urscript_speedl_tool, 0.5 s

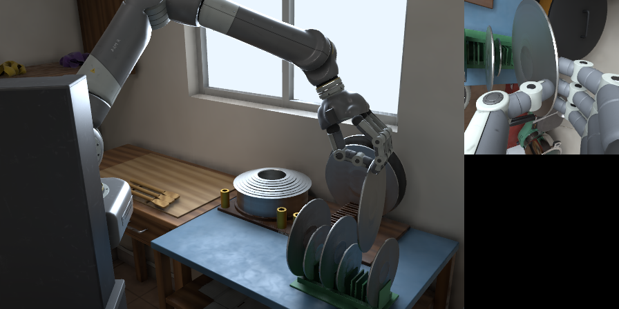R 289 389 989, 42 88 -25, 75 -48 -45, 0, tips 0 5 166, 30 25 177, 0 25 176, -30 25 176. Base. Camera 721, -1 34 94, 100 4 0

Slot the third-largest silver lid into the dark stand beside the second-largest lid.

speedl(in_tool([0.140, -0.043, -0.039, -0.01, 0.35, -0.61]), a=5)
rq_move(255)
set_thumb([0.000, 0.000, 0.000])
set_index([0.000, 0.000, 0.000])
set_middle([0.000, 0.000, 0.000])
set_ring([0.000, 0.000, 0.000])
set_base([0.000, 0.000, 0.000])
